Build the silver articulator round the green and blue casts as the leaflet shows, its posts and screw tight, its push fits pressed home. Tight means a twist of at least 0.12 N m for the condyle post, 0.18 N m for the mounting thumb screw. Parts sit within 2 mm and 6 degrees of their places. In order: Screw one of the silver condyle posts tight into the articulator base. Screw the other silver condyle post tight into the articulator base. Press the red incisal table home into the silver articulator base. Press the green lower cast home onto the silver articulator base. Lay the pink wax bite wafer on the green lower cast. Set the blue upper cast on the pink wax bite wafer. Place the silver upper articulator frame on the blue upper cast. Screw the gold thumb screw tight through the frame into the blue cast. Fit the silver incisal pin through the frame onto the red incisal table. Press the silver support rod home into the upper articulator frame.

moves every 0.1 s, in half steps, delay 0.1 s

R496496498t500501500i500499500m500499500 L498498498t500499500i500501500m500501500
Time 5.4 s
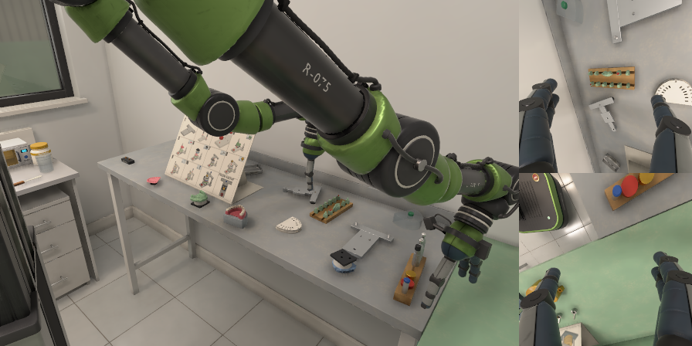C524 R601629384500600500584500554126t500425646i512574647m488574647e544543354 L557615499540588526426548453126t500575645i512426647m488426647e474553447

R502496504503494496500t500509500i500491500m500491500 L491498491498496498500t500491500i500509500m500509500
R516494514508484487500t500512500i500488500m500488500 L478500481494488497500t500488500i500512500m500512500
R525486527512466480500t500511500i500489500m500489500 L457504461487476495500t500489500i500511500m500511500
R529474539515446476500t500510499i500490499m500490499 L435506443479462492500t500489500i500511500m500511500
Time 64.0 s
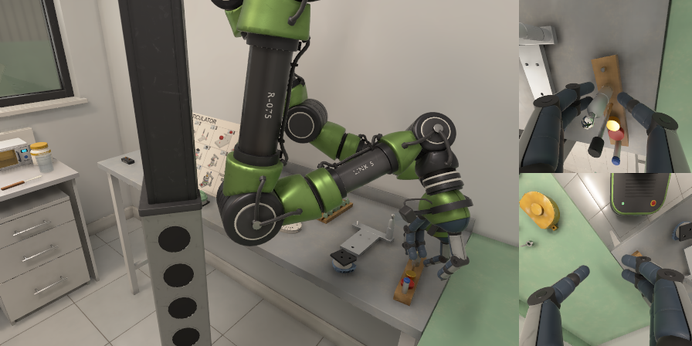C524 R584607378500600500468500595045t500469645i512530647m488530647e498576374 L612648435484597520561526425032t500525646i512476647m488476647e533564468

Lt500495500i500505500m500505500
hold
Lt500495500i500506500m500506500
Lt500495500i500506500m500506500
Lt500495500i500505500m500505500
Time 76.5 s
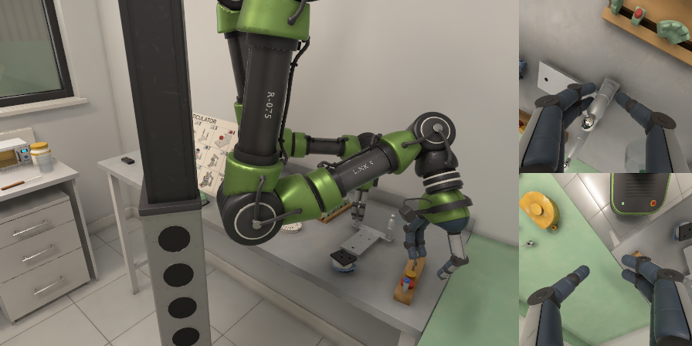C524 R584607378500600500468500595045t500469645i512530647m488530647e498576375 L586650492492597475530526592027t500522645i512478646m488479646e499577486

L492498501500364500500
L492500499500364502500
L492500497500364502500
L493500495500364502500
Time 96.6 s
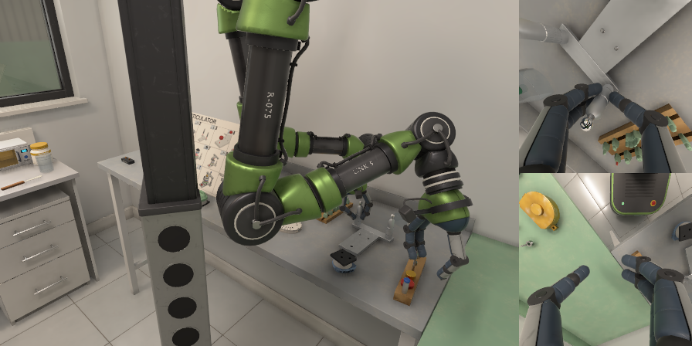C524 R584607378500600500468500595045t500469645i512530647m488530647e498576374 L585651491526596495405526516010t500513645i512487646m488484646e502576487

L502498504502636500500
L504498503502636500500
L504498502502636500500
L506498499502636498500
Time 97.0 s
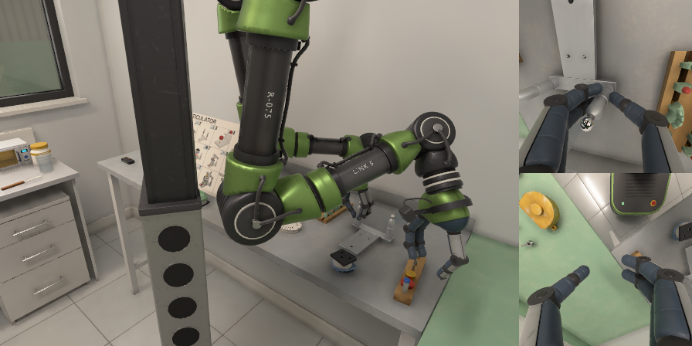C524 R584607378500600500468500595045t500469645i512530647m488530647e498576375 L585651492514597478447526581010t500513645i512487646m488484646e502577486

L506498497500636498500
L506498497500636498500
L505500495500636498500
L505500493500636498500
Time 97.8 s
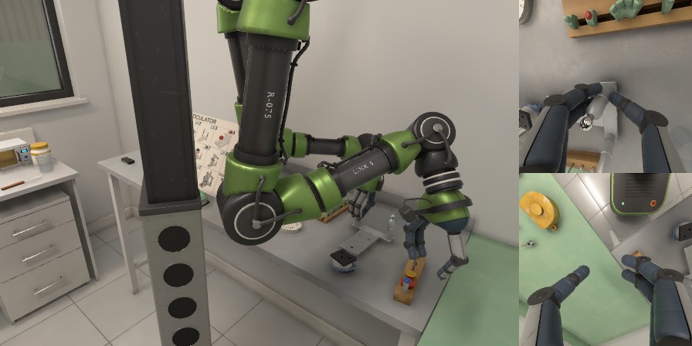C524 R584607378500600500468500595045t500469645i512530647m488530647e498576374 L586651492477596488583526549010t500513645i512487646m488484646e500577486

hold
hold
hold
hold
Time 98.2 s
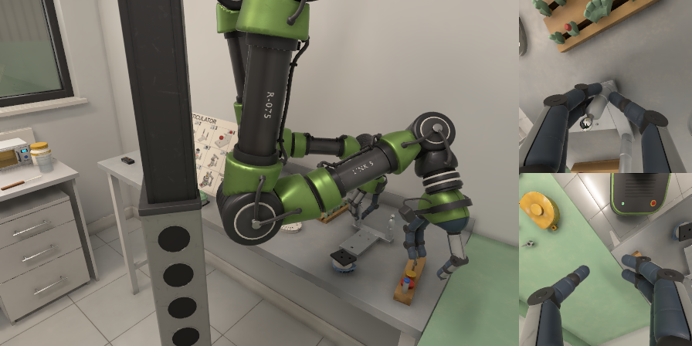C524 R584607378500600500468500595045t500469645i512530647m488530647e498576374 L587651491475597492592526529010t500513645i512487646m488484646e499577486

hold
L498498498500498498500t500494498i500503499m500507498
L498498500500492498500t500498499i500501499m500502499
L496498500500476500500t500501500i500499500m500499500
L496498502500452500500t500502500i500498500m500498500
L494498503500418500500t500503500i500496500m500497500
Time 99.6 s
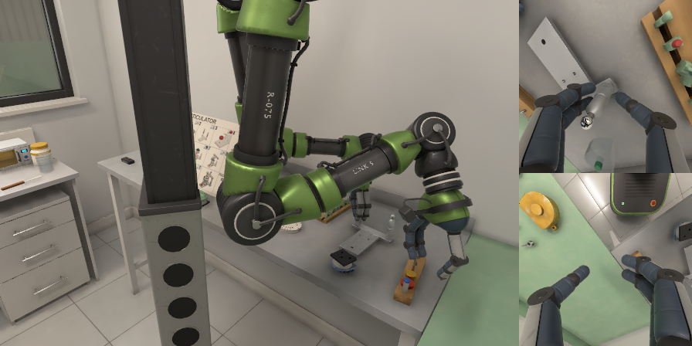C524 R584607378500600500468500595045t500469645i512530647m488530647e498576374 L585650492505597474480526594027t500523645i512478646m488478647e501577486

L494500497500364502500
L494500497500364502500
L495498495500364502500
L497498494500364500500
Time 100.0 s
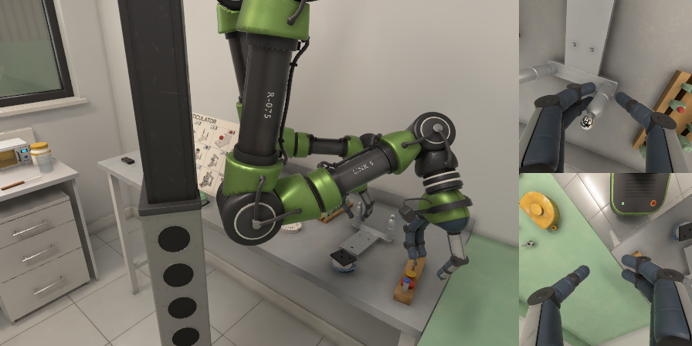C524 R584607378500600500468500595045t500469645i512530647m488530647e498576375 L585651491523597487417526549027t500523645i512478646m488478647e502576486

L499498494500362500500
L499498494498362500500
L499498494498364500500
L501500494498364500500
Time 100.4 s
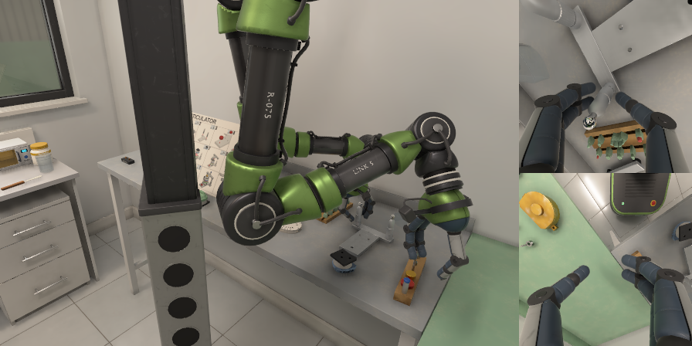C524 R584607378500600500468500595045t500469645i512530647m488530647e498576375 L585651491525596508408526471027t500523645i512478646m488478647e502576487

L502500496500364500500
L503498496500362500500
L504498498498362500500
L504498498498364498500
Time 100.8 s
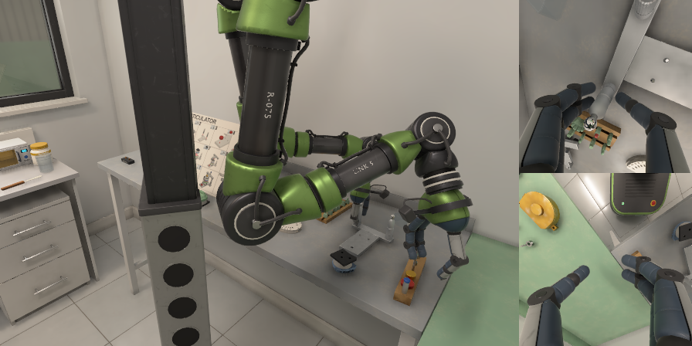C524 R584607378500600500468500595045t500469645i512530647m488530647e498576375 L585651490511596524459527413027t500523645i512478646m488478647e502577487

L504500500500364498500
L504500502500364498500
L504500502500368498500
L502498502500388498500
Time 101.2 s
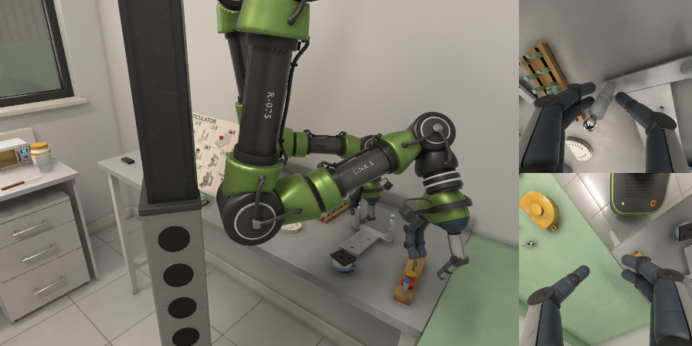C524 R584607378500600500468500595045t500469645i512530647m488530647e498576375 L586651490489596524538527411027t500523645i512478646m488478647e500577487

L502498502500414498500
L500498500500448498500
hold
L498498500500492500500
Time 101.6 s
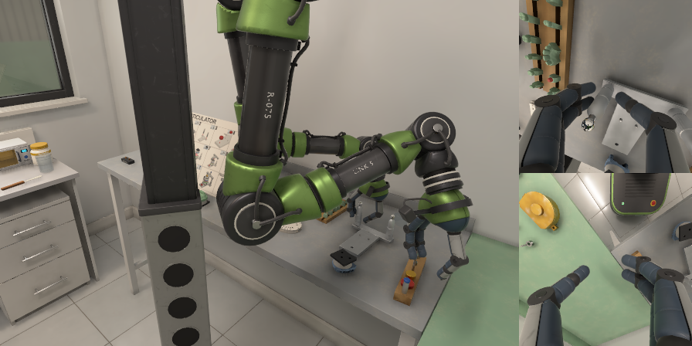C524 R584607378500600500468500595045t500469645i512530647m488530647e498576375 L587651490479597514580526446027t500523645i512478646m488478647e499577487

hold
L498498500500500500500
Lt500497501i500503501m500505500
L498500500500504500500t500496501i500504501
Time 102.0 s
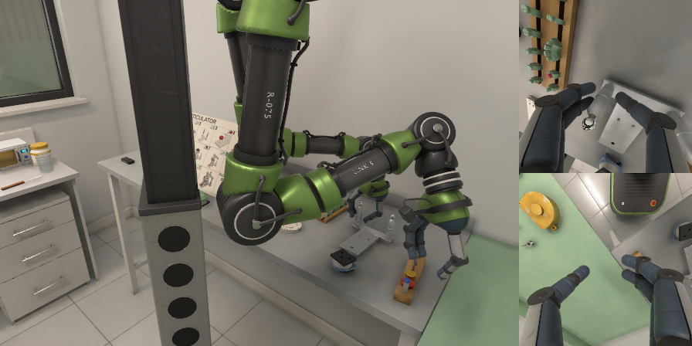C524 R584607378500600500468500595045t500469645i512530647m488530647e498576375 L587651490478597514582526449027t500523645i512478646m488478647e499577486

L498500500500506500500t500495500i500504500m500505500
Lt500494500i500506500m500505500
L498500498500504500500t500494500i500506500m500505500
L498498498500506500500t500494500m500506500
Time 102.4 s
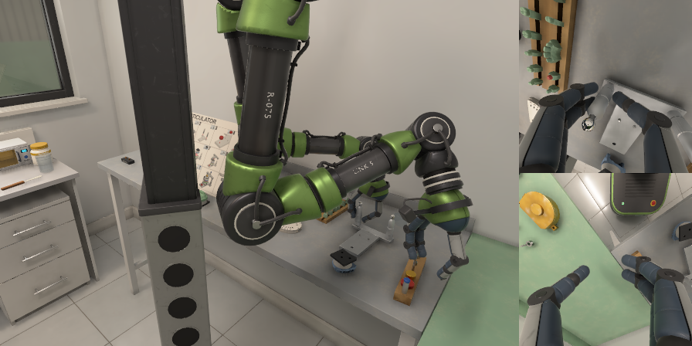C524 R584607378500600500468500595045t500469645i512530647m488530647e498576375 L587651490478597514581526447018t500518646i512482647m488483647e499577487

L498498498500510500500t500500499i500506500m500500499
L496500498500526500500t500500499i500506499m500500499
L496500498500546500500t500496499i500502499m500504499
L494500497500578500500t500492498i500503498m500507498
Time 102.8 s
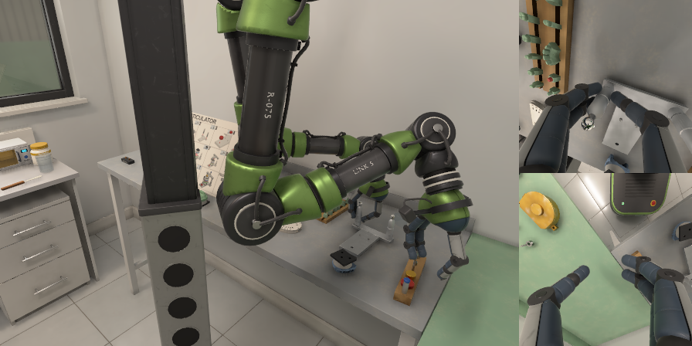C524 R584607378500600500468500595045t500469645i512530647m488530647e498576375 L587651490479597516577526442014t500516646i512487647m488484647e499577487

L492498497500604500500t500489497i500504498m500508498
L490500497500620500500i500505498
L490500497498626500500t500489496i500505498m500508497
L490500499498626500500t500489496i500506498m500509497
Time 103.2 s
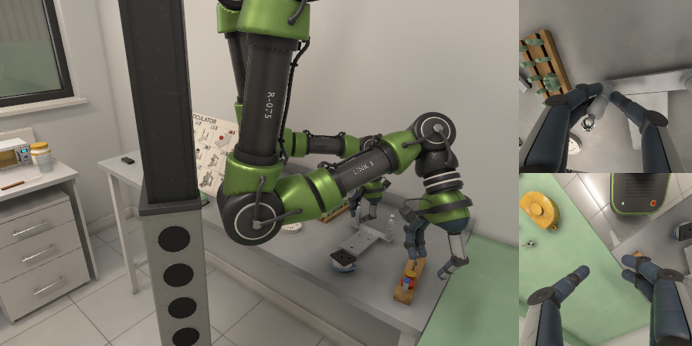C524 R584607378500600500468500595045t500469645i512530647m488530647e498576374 L586651490491596525534526410011t500515646i512488646m488485647e500577487

L490498501498626502500m500510497
L490498503500626502500
L493500505500626502500
L495500507500626500500
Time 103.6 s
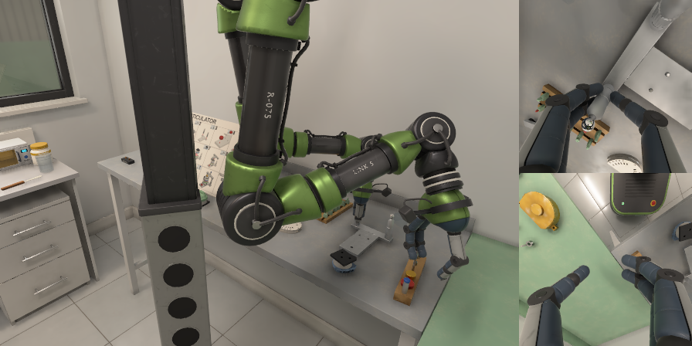C524 R584607378500600500468500595045t500469645i512530647m488530647e498576374 L585651490511597524461526411010t500514646i512489646m488485647e501577487

L495500507500626500500
L497498508500628500500
L497500508502628500500
L499500508502626500500
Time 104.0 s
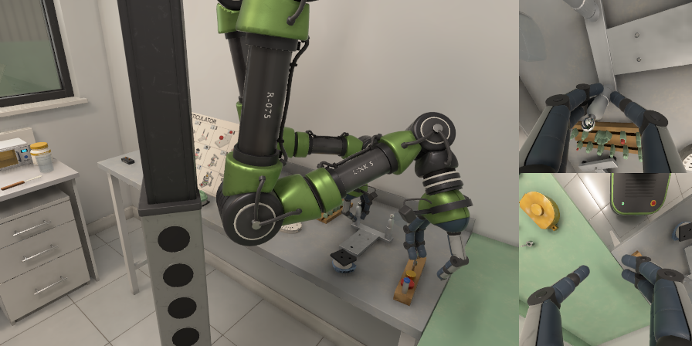C524 R584607378500600500468500595045t500469645i512530647m488530647e498576374 L584651490524597509411526463010t500514646i512489646m488485647e502576487

L501500508502622500500
L501498508502606502500
L501498506502582502500
L500498504502550500500
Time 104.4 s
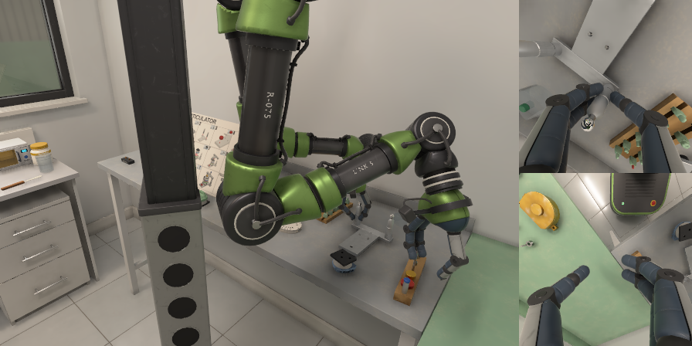C524 R584607378500600500468500595045t500469645i512530647m488530647e498576375 L584651491524597491409526533010t500514646i512489646m488485647e502576486

Lt500492497i500503499m500508498
hold
Lm500508497
hold
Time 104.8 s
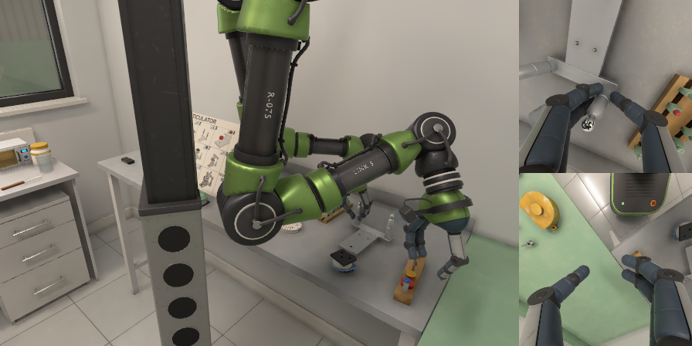C524 R584607378500600500468500595045t500469645i512530647m488530647e498576375 L584651492521597486419526552010t500514646i512488647m488485648e502576486

L500500500t500489496i500505498m500510496
L500502500t500483492i500511495m500515494
L500506500t500477488i500515493m500519491
L500508500t500475487i500516493m500521491
L500510500500502500500t500474486i500518492m500523490
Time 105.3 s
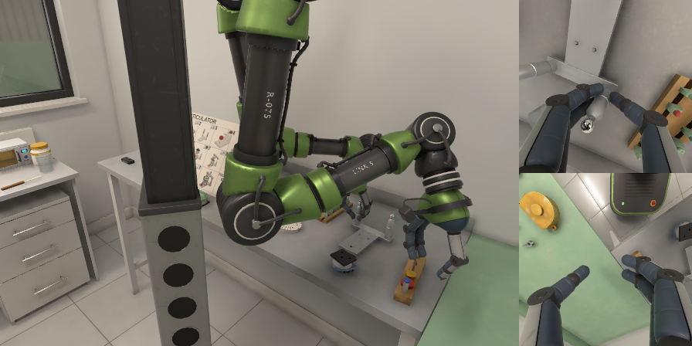C524 R584607378500600500468500595045t500469645i512530647m488530647e498576375 L584651492522597486419526552008t500513645i512490646m488485647e502576486

L500510500500516500500t500472484i500520491m500526488
L502508502500532500500t500471483i500520490m500527487
L502508502498542500500
L502506502498546500500
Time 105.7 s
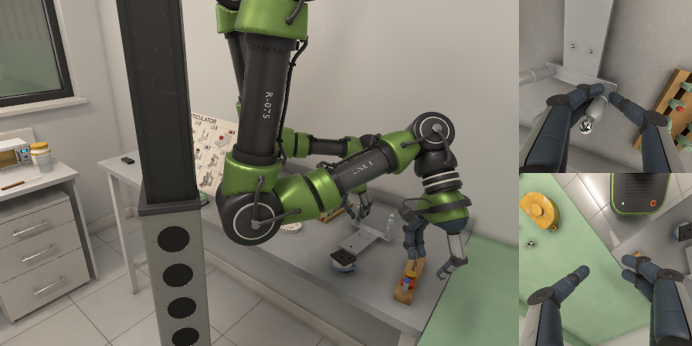C524 R584607378500600500468500595045t500469645i512530647m488530647e498576375 L584651492520597484425526561007t500512644i512490646m488485647e502576486

L502506500500544500500
L504508500500542500500
L504508500500538500500
L504508500500538500500
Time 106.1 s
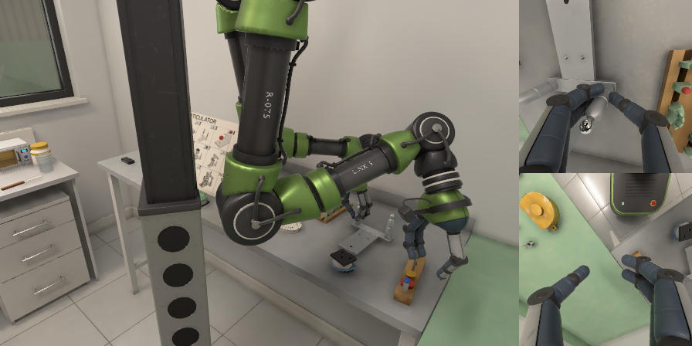C524 R584607378500600500468500595045t500469645i512530647m488530647e498576375 L584651492515597479443526578007t500512644i512490646m488485647e502577486

L504506500500538500500
L504506500500538500500
L504508498500538500500
L504508498500538500500
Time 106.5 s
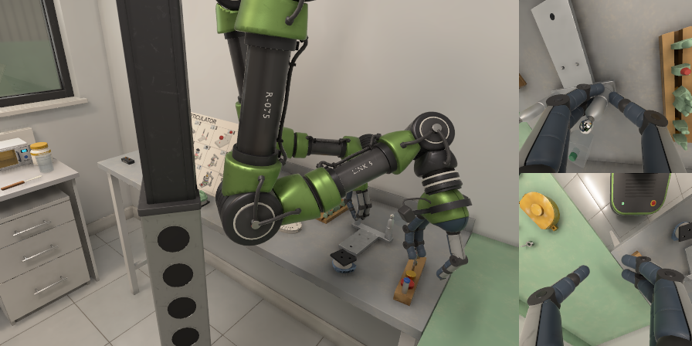C524 R584607378500600500468500595045t500469645i512530647m488530647e498576375 L585651492510597476462526589007t500512644i512490646m488485647e501577486

L504508498500538500500
L504506498500536500500
L504506498500530500500
L503508496500522500500
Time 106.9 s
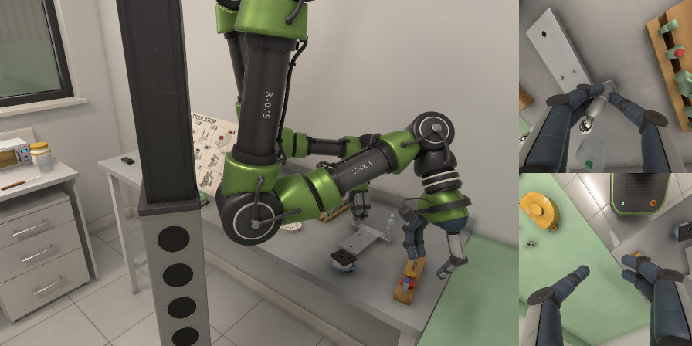C524 R584607378500600500468500595045t500469645i512530647m488530647e498576375 L585651493504597475482525595007t500512644i512490646m488485647e501577486

L503508496500516498500
L503506496500514498500
L500500500500498500500
hold
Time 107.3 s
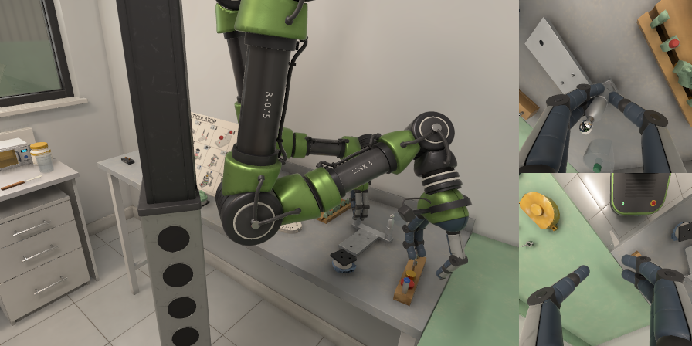C524 R584607378500600500468500595045t500469645i512530647m488530647e498576375 L585651493502597475492525596007t500512644i512490646m488485647e501577486

Lt500473485m500528486
hold
hold
L498498500
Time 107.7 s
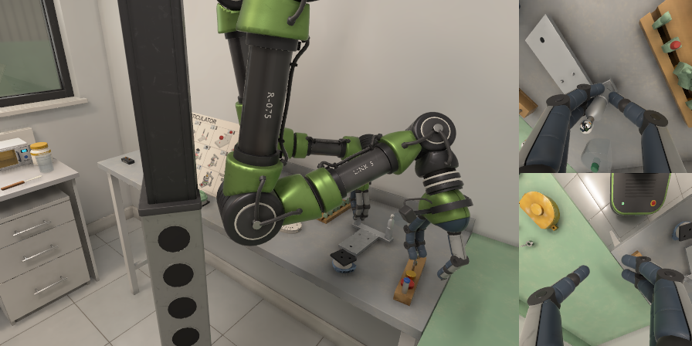C524 R584607378500600500468500595045t500469645i512530647m488530647e499576375 L585651493503597475488525596007t500512644i512490646m488485647e501577486

hold
hold
hold
L498500500500496500500t500475487i500518492m500526488
L498500498500494500500t500488495i500508497m500512496
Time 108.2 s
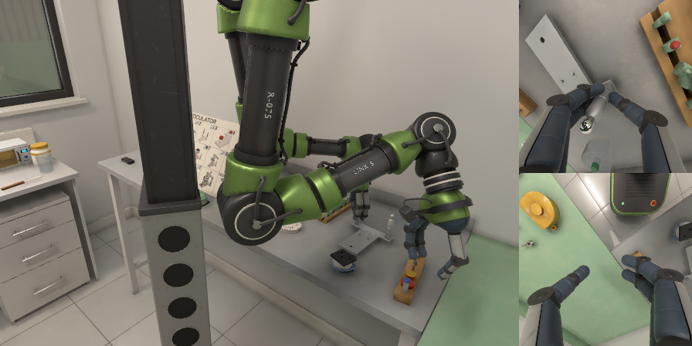C524 R584607378500600500468500595045t500469645i512530647m488530647e498576375 L585651493503597475488525596007t500512644i512490646m488485647e501577486

L498500498500494500500t500501500i500499500m500500501
Lt500502500i500498500m500499500
L498502500t500503500i500497500m500497500
Lt500503500i500496500m500497499
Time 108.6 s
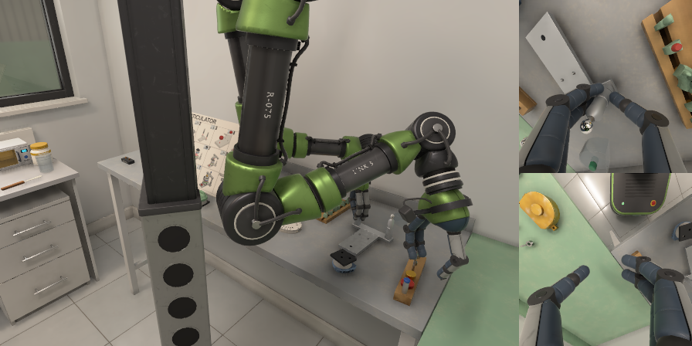C524 R584607378500600500468500595045t500469645i512530647m488530647e498576374 L585651493504597475485525596011t500514645i512489646m488483648e501577486

Lt500510500i500488500m500492499
Li500486500m500491499
Li500489500m500495499
Lt500503501i500496501m500499500
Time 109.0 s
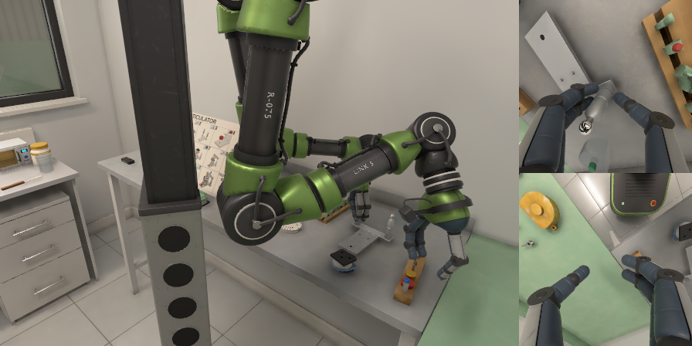C524 R584607378500600500468500595045t500469645i512530647m488530647e498576375 L585652493503597475485525596026t500522645i512480646m488477647e501577486

L498498500t500497501i500504501m500505500
L500496500i500504500m500504500
L502494500498500498500t500495500i500505500m500505500
L502494500t500495500i500506500m500505500
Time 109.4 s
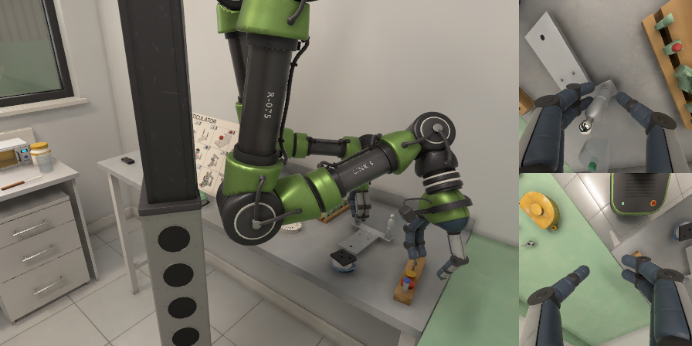C524 R584607378500600500468500595045t500469645i512530647m488530647e498576375 L585652493503597475485525596027t500522646i512478647m488478646e501577486

Lt500495500
Lt500495500i500505500m500505500
Lt500495500i500506500m500505500
Lt500495500i500506500m500505500
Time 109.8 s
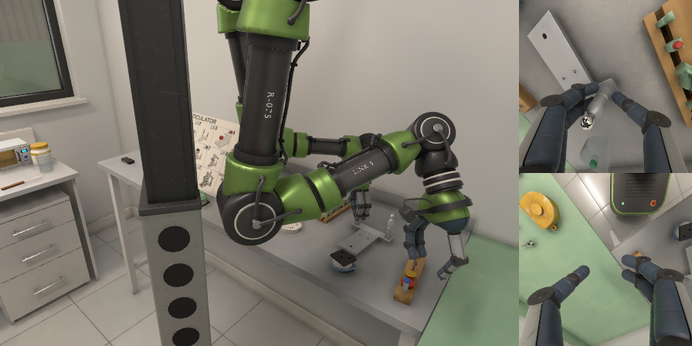C524 R584607378500600500468500595045t500469645i512530647m488530647e498576375 L586651493504597474485526595015t500516646i512484647m488483647e501577486

L500500500500502500500t500499500i500501500m500501500
L500504500500514500500t500487494i500510496m500509496
L500508500500526500500t500477487i500518491m500518492
L500510500500534500500t500470482i500524488m500523489
L502510500500536500500t500473483
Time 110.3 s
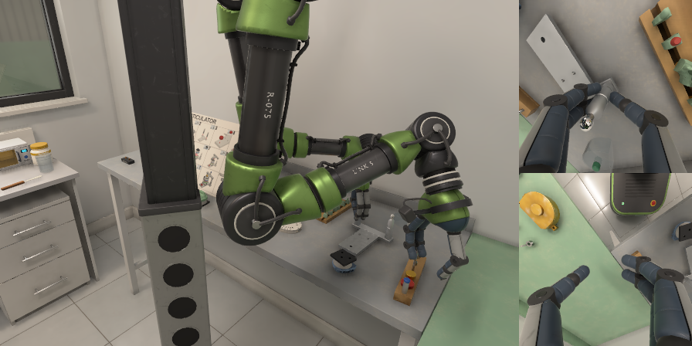C524 R584607378500600500468500595045t500469645i512530647m488530647e498576374 L586651493502597474492526596010t500513645i512486647m488486646e501577486

L502508498500536500500t500474485i500524488m500523489
L502506498500538500500t500475486
L502504498500538500500
L502506498500538500500
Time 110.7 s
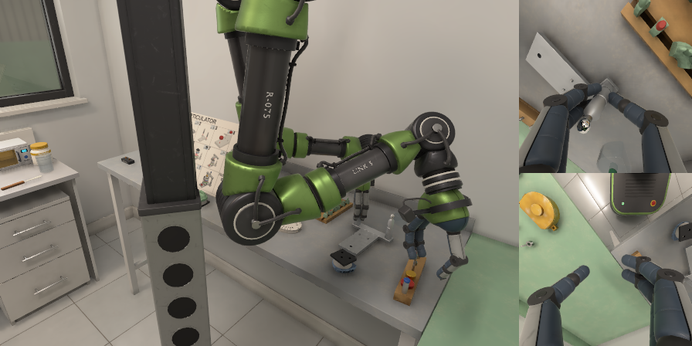C524 R584607378500600500468500595045t500469645i512530647m488530647e498576375 L586652493496597474513526596008t500511643i512486646m488486645e501577486

L500506498500538500500
L500506496500540498500
L500506496500540498500
L500506496500540500500i500526487m500521491
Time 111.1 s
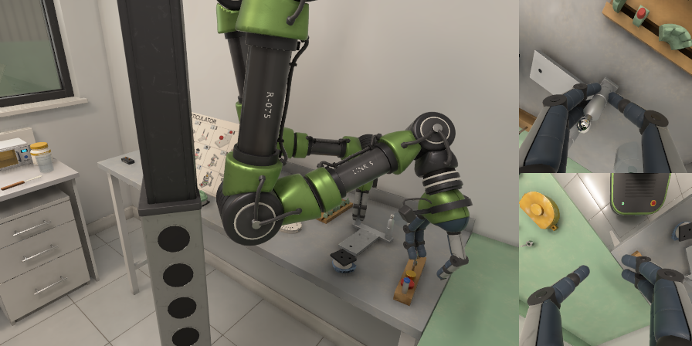C524 R584607378500600500468500595045t500469645i512530647m488530647e498576375 L586652493491597476534526590007t500511643i512485647m488487645e501577486

L498506496500538500500
L498508498500538500500
L496508498500538500500t500476487i500528486m500518492
L496506498500540500500
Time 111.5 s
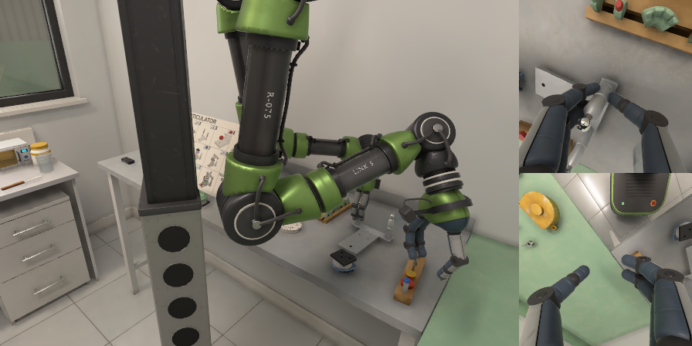C524 R584607378500600500468500595045t500469645i512530647m488530647e498576375 L587652493486597478553526581007t500511643i512484647m488490644e501577486

L496506498500540500500
L494508499500540500500i500530485m500515494
L494508499500538500500
L494508499500538500500
